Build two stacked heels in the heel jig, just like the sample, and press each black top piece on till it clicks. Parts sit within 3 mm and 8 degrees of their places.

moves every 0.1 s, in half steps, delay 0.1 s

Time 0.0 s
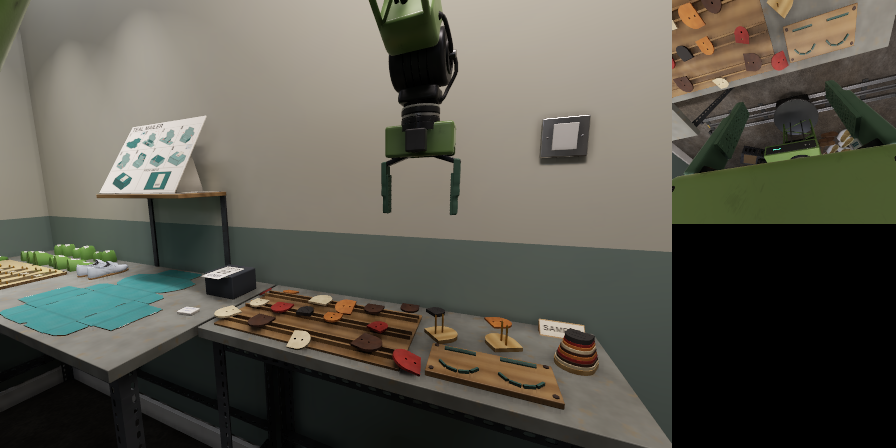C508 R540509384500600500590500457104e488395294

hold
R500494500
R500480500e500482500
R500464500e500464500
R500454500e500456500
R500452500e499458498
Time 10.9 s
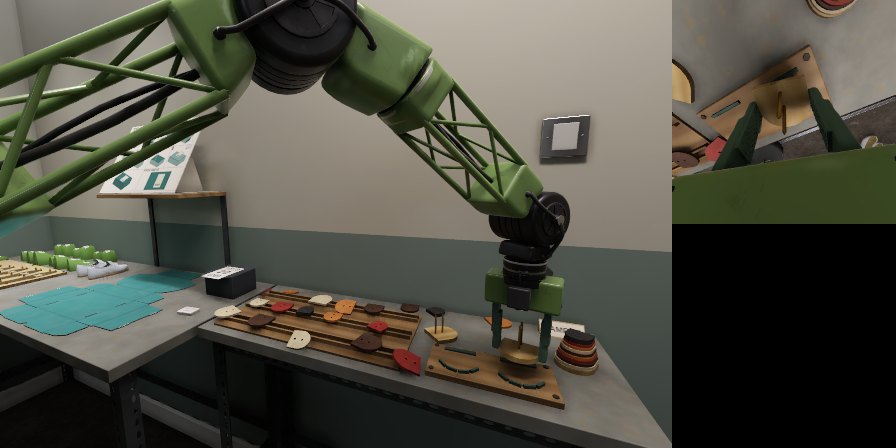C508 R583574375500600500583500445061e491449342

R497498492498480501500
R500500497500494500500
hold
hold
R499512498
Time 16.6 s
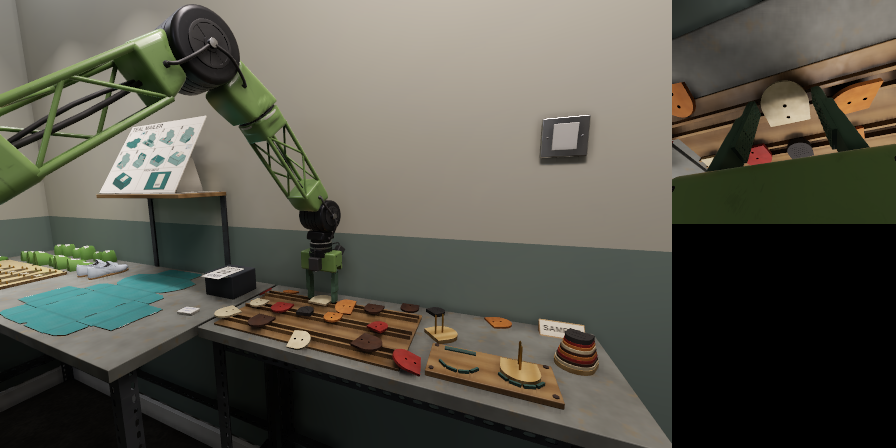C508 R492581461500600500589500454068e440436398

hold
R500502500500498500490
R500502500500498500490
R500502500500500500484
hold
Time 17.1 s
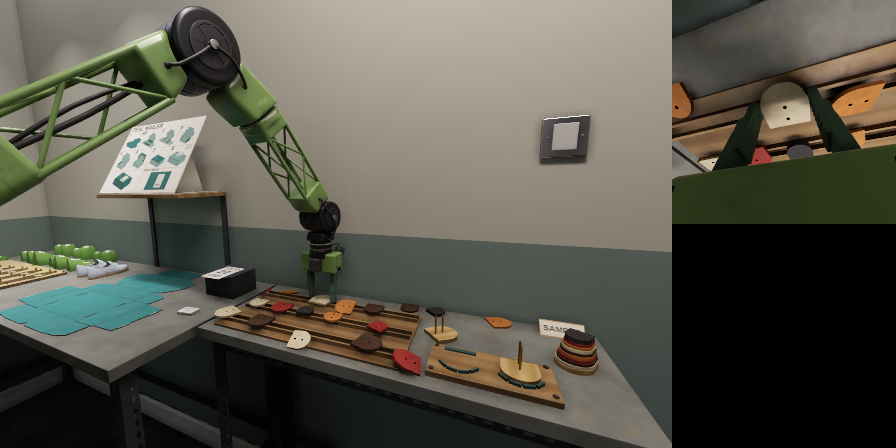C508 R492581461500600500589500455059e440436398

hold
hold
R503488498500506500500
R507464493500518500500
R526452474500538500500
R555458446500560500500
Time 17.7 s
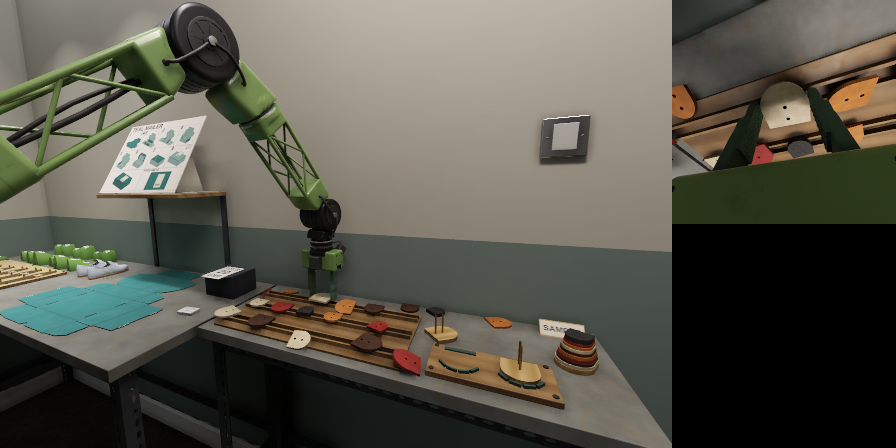C508 R493576460501600501584500446059e440432395

R579472425500576503500
R585480416500584503500
R586486414500584500500
R588490413499584498500
R590490412499586498500
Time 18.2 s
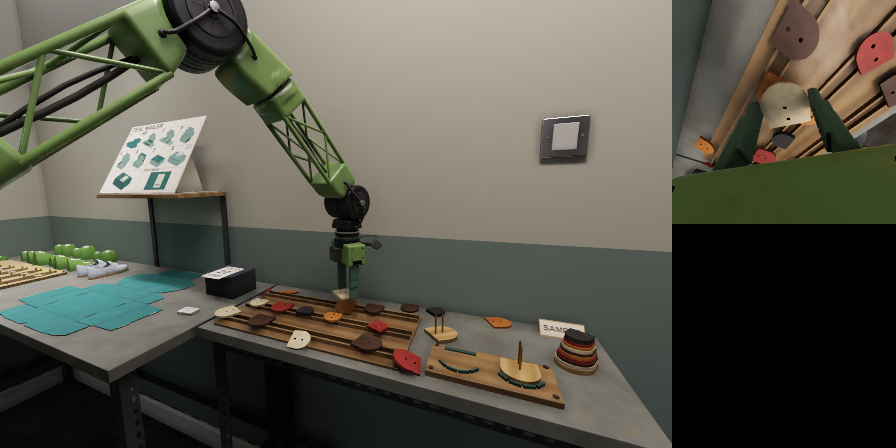C508 R514570439500600501526501403059e452429379

R589490415500586500500
R589490415500586500500
R588490413498584501500
R588490413498584501500
R588488413499586498500
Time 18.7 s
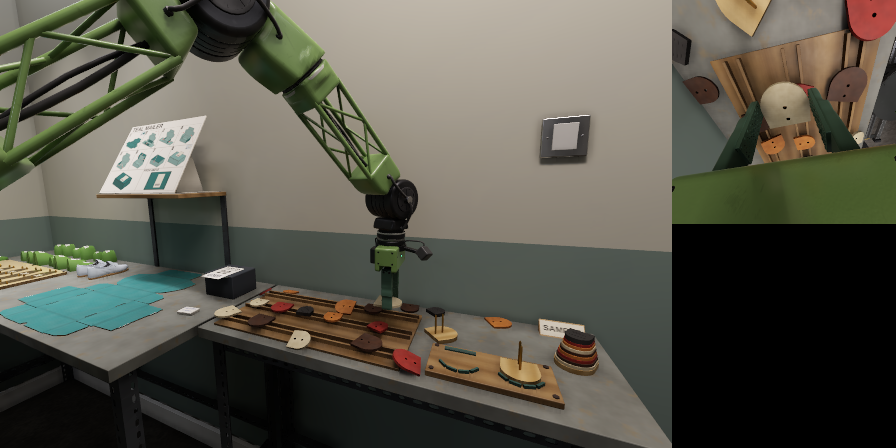C508 R539567415499600500448500415059e466431364

R588488413499586498500
R586490414500586500500
R589492415500584500500
R588490413499584498500
R588488416499584498500
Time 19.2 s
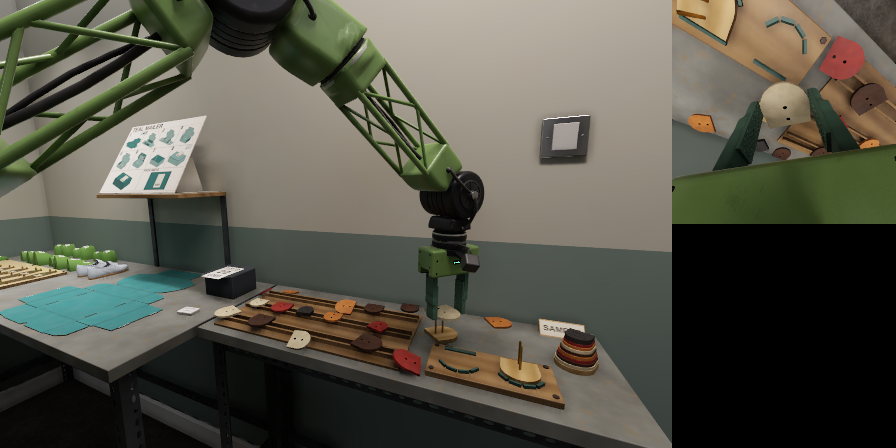C508 R563564392499600500402499479059e478436349

R583490420499582498500
R571494430500570500500
R554494448500552500500
R533494467499532498500
R515500487
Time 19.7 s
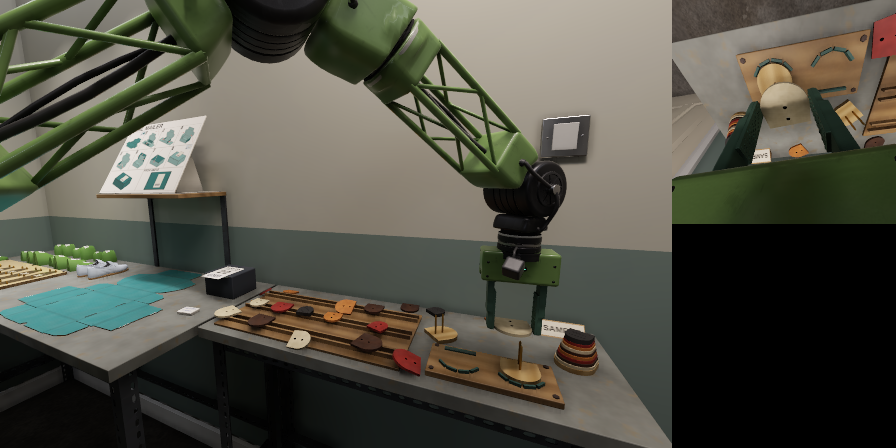C508 R581562373500600501409499541059e487442339

R503500498
R500500500500500500500
hold
R500508500
R500520500498498501500
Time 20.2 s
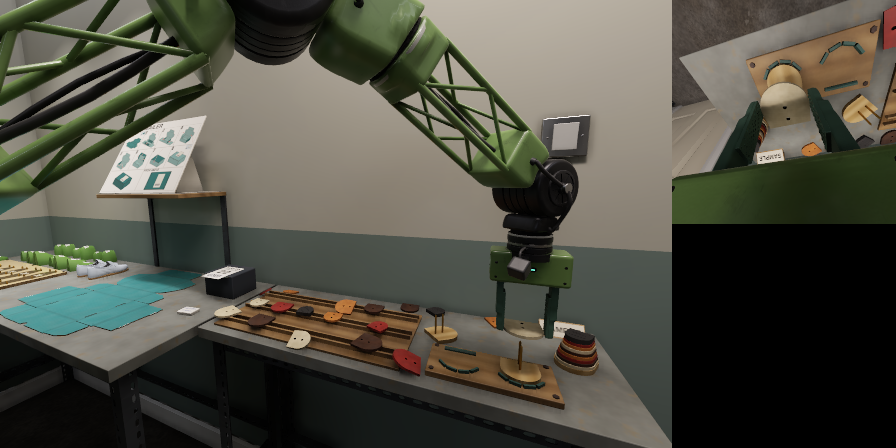C508 R582562373500600500410500544059e487443339

R500530500
R500530500
R500520500
R500516500
R500516500
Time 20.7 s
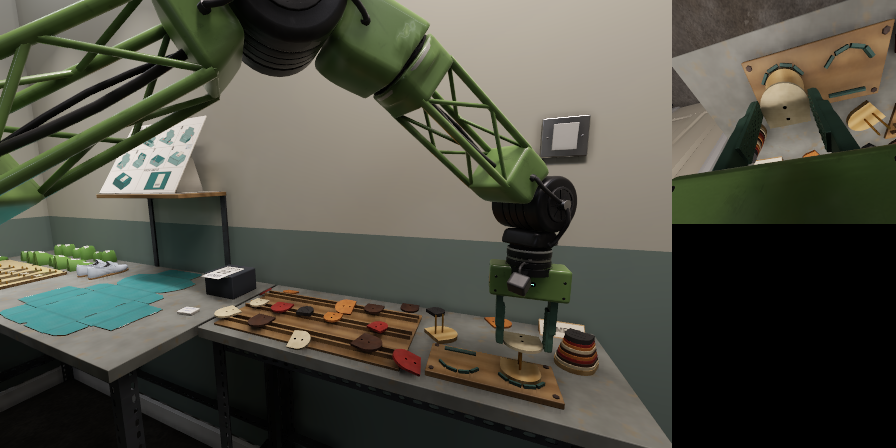C508 R582569373500600499410500543059e489446340

R500518500
R500522500
R500526500
R500530500
R500530500
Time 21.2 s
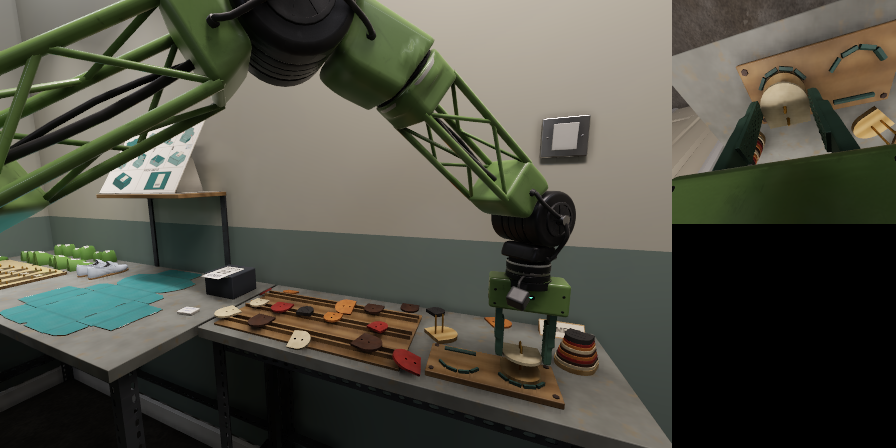C508 R582575373500600499410500543059e491449341

R500528500
R500524500
R500516500
hold
hold
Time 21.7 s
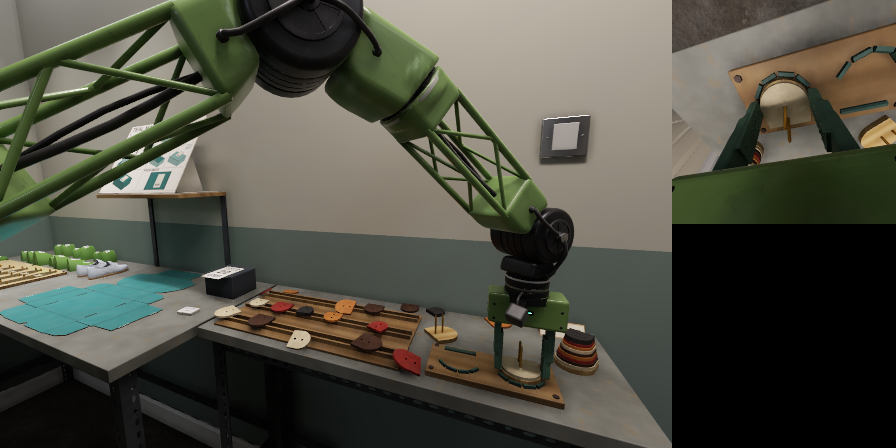C508 R582580373500600499410500543059e492452341

hold
R500502500500500500510
R500502500500500500506
hold
hold
R500496500
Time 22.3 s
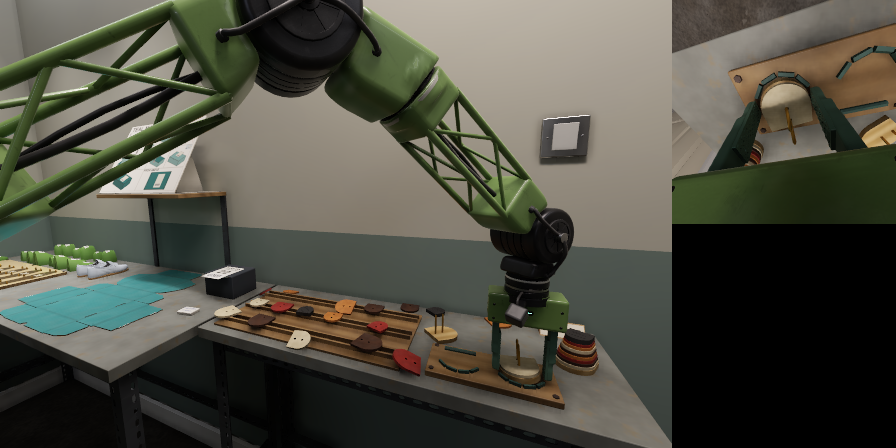C508 R582581373500600499410500543065e493452341

R500468500
R497440502500496500500
R479416508500482500500
R455414520500466500500
R419446535500448500500
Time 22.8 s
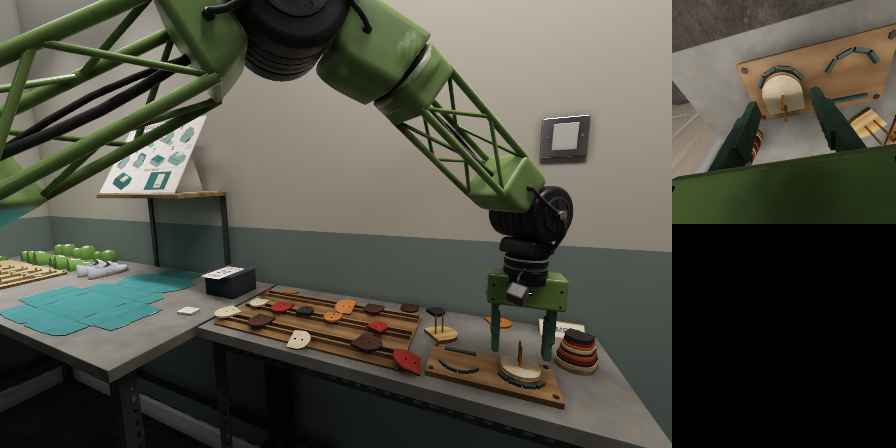C508 R579567374500600499406500534065e485441341

R391490547500434503500
R378514552500430503500
R376516553501430502500
R375518552500430500500
R378522552500430500500
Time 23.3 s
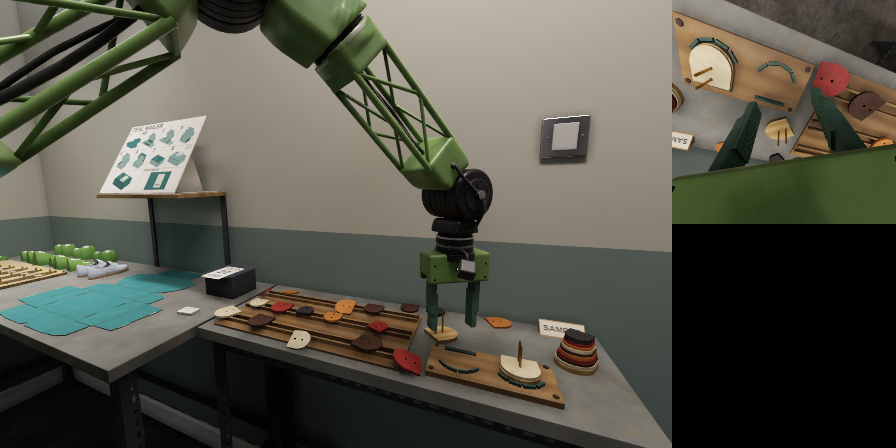C508 R549565387500600500404500473065e468426350

R379518551501432502500
R387516548500436503500
R410514539500448503500
R436510528501464502500
R469506512501482502500
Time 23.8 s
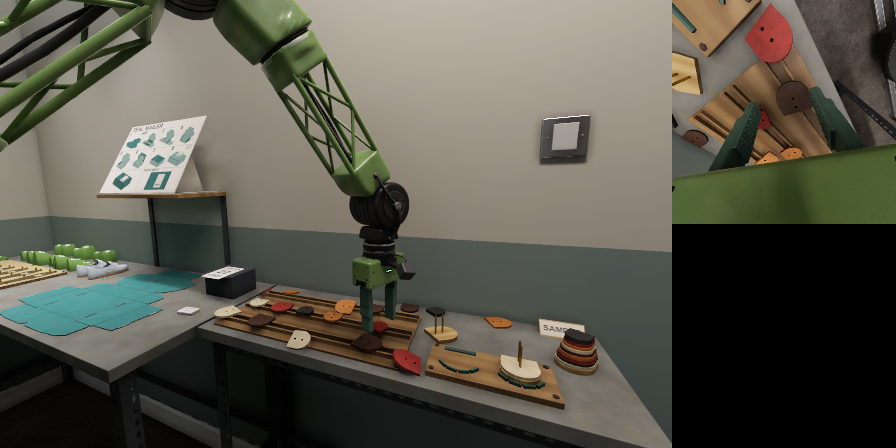C508 R521570399500600499433500426065e456419359

R489500505
hold
R500500500500500500500
R502500499
R502502499
R500514500
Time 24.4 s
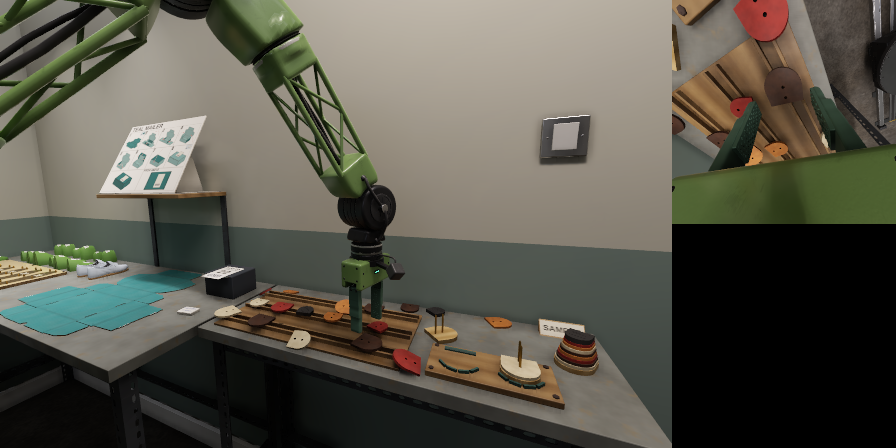C508 R518570400500600500437500422065e455419359

R500528500
R500536500500502500500
R502534499
R500530500
R500524500
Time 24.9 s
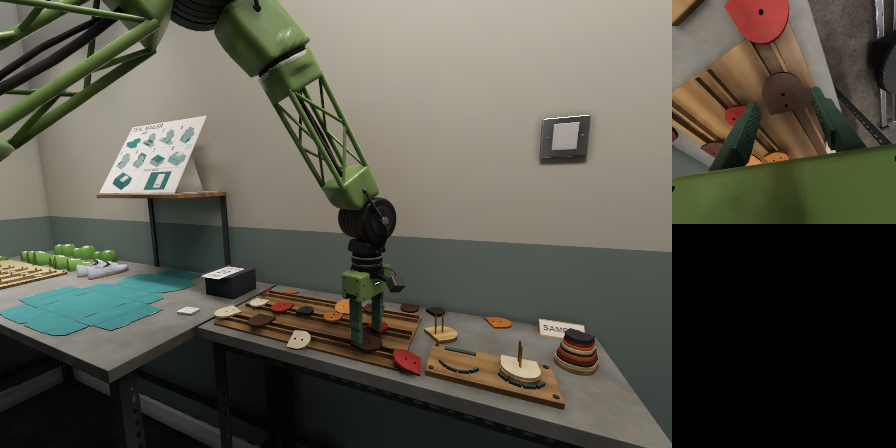C508 R518578400500600500436500423065e459424362

R500518500
R500514500
hold
R500502500
hold
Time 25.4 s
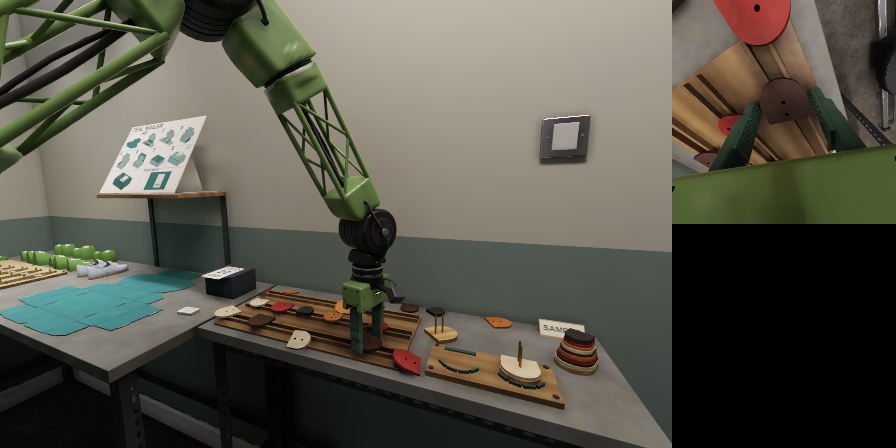C508 R518582400500600500436500423065e461425362

hold
R500500500500500500483
hold
hold
hold
hold
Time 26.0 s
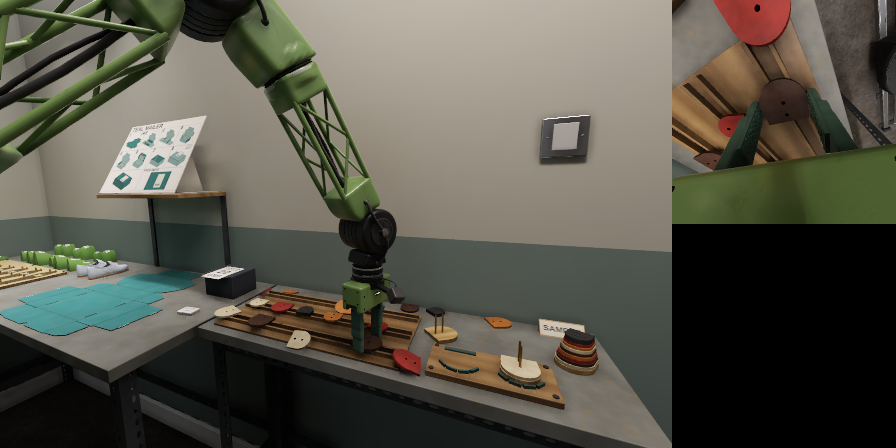C508 R518582400500600500436500423057e461425362

hold
R505488497500506500500
R514468495500516500500
R538458485500528500500
R571460472500544500500
R596468462500556500500
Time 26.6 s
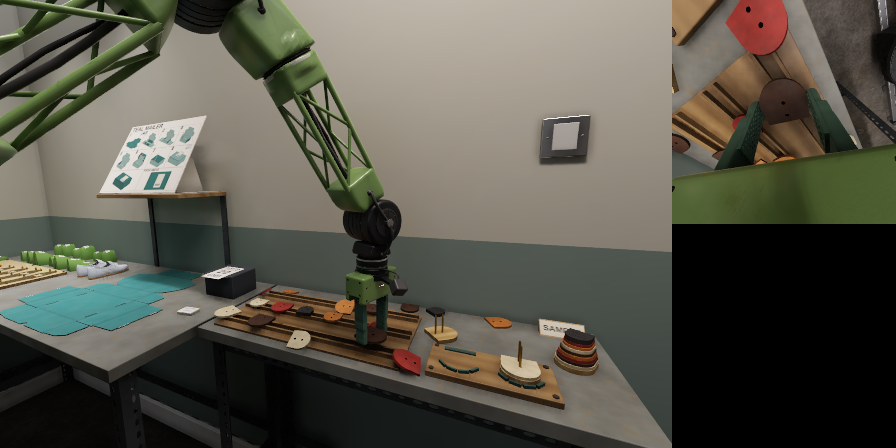C508 R524575398500600500425500434057e462424358

R606474459500560500500
R609478457500562500500
R611480456499562498500
R611478456500562497500
R610480459500562497500
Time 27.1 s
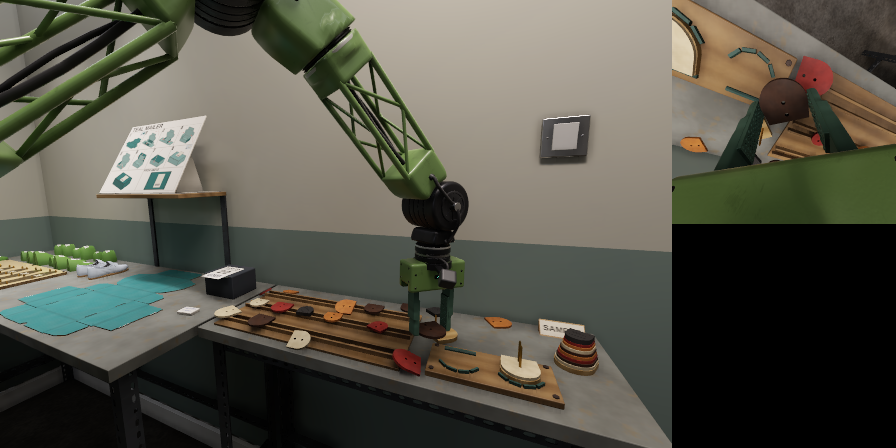C508 R553568386499600500401499486057e475432348

R608478458500560500500
R602480460500558500500
R588484465499548498500
R565488474499536498500
R540492484499522498500
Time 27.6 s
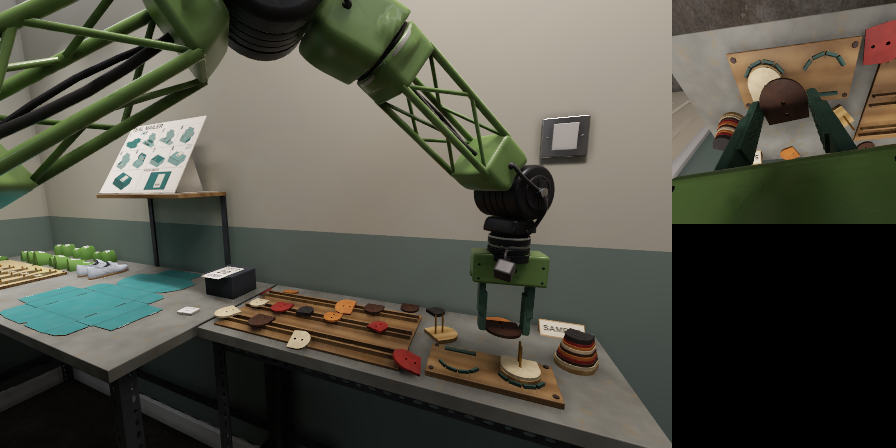C508 R580562376499600500407499537057e486443341

R517498493500510500500
hold
hold
R501514502
R501528502
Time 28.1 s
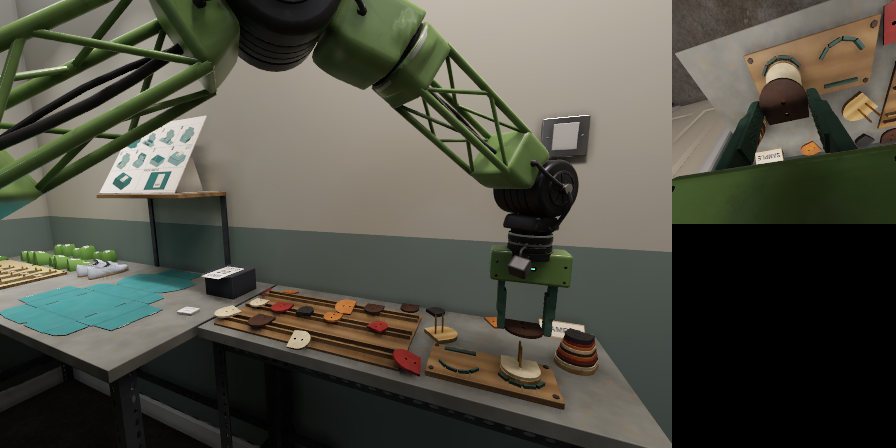C508 R583562374499600500410499543057e488445340

R500532500
R497524500499498498500
R498518501
R501516502500500500500
R500514500
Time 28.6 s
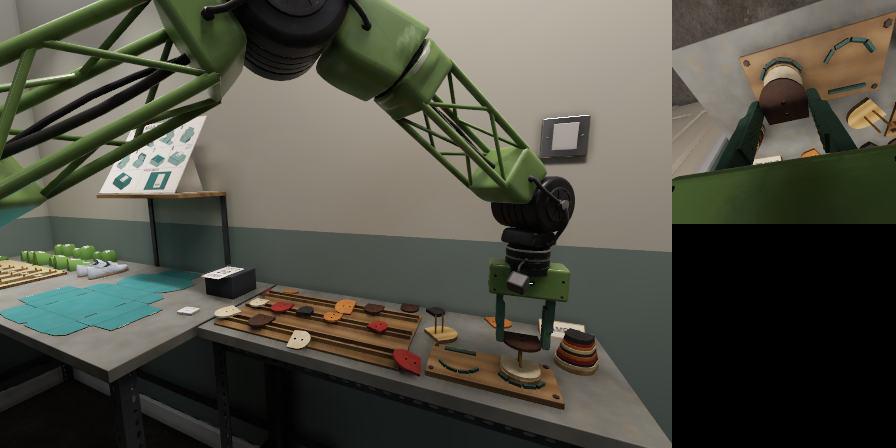C508 R583569375500600500409500543057e490447341

R499510498
R500506500
hold
hold
hold
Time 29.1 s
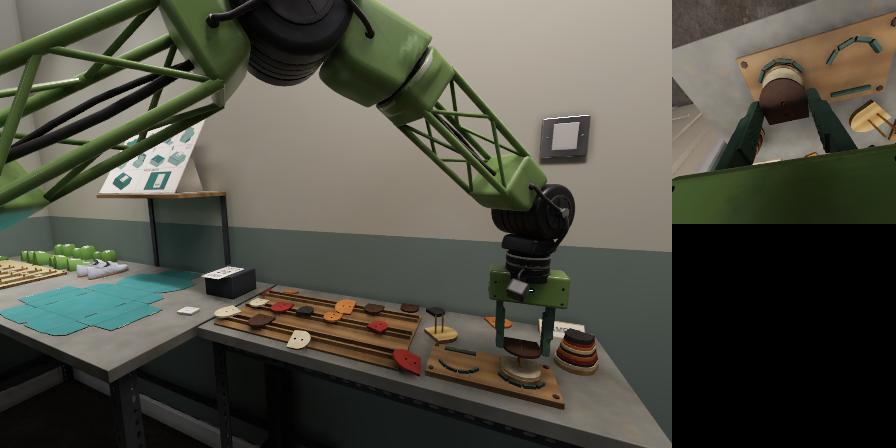C508 R583571374500600500410500543057e490448341

R500514500
R500530500
R500534500
R500528500
R500522500
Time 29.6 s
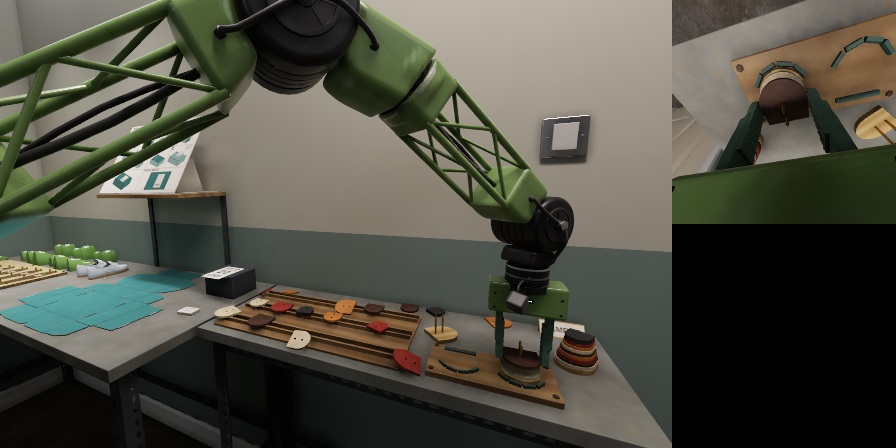C508 R583577374500600500410500543057e492451342

R500516500
R500506500
hold
R500502500
hold
R500502500500500500510
R500502500500500500506
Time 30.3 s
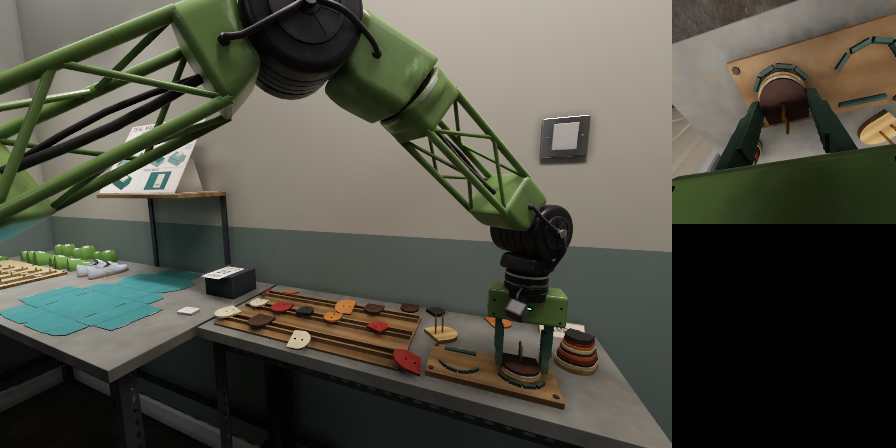C508 R583579374500600500410500543057e492452342

hold
hold
R500500500
R500476500
R498448501501496502500
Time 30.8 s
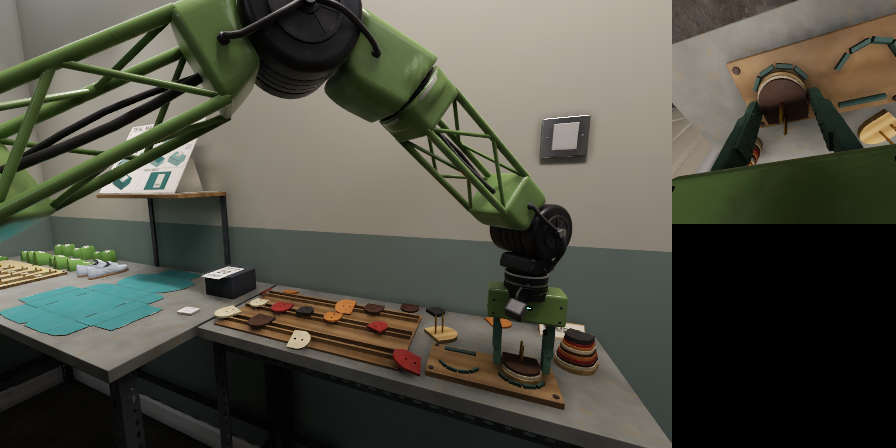C508 R583578374500600500410500543063e492451342

R491420501502480503500
R481416504505460507500
R457444508508442511500
R436482513511432512500
R430508515514428512500
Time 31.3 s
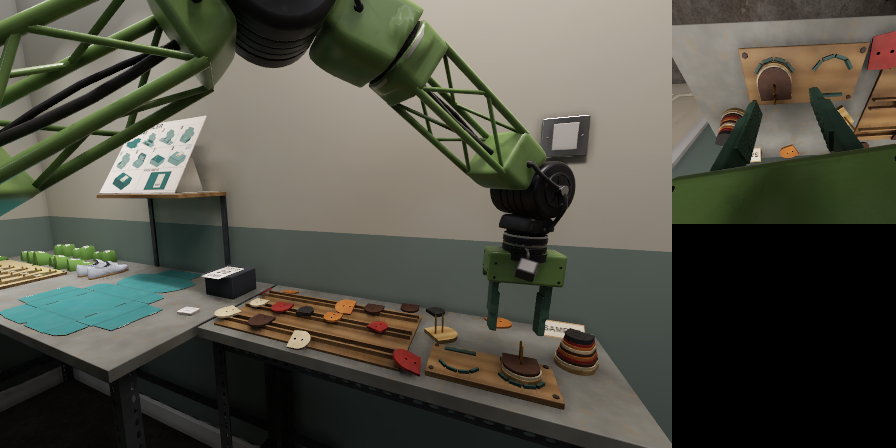C508 R576562376494600503401493510063e485441340

R430514515515426511500
R433520516517428510500
R431522517519430509500
R432522514520430508500
R432524514522430507500
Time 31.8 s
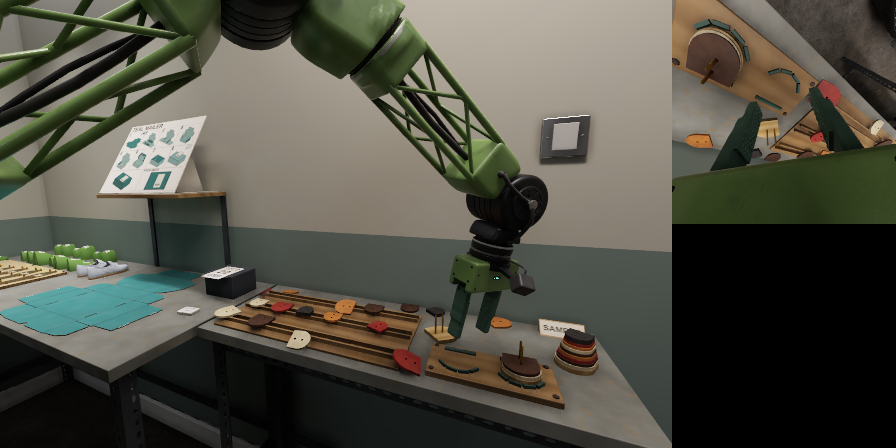C508 R558566380481598510418490444063e482437341

R432522514525430507500
R435520512525432507500
R446518511522442504500
R457514508518456502500
R475506506511476502500
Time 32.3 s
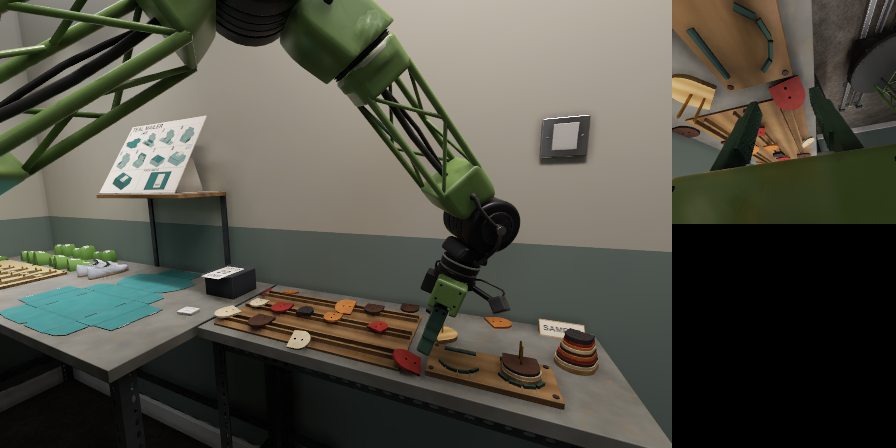C508 R541572384469594515465503407063e480435342

R491502501504492502500
hold
hold
R495514503
R492528506
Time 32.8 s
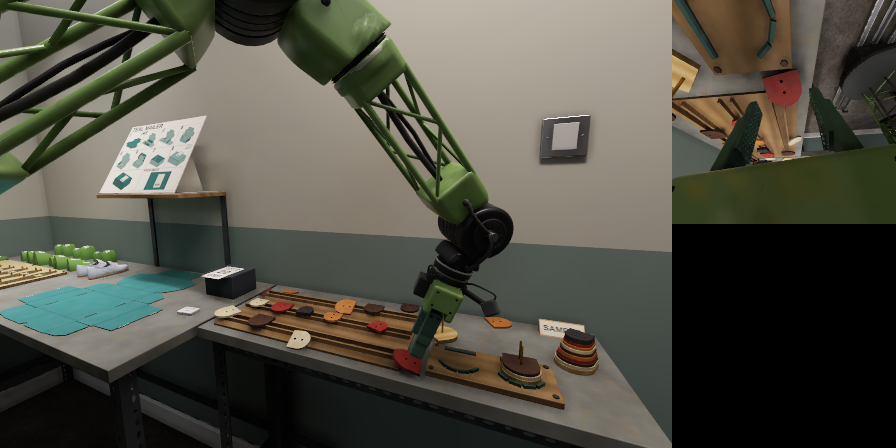C508 R539573384467593516471506404063e480436343

R490534507
R489530505
R491526504
R492524503
R494518502
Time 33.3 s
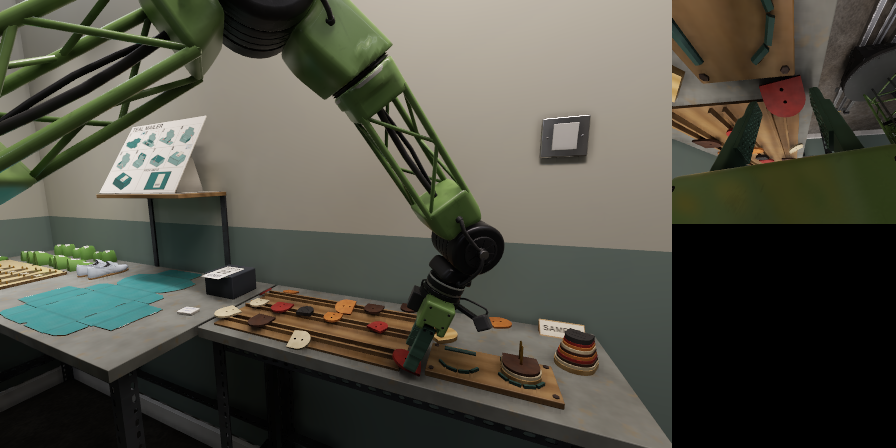C508 R536581385467593516471506404063e482439345

R495512503
hold
hold
hold
R500500500500500500483
hold
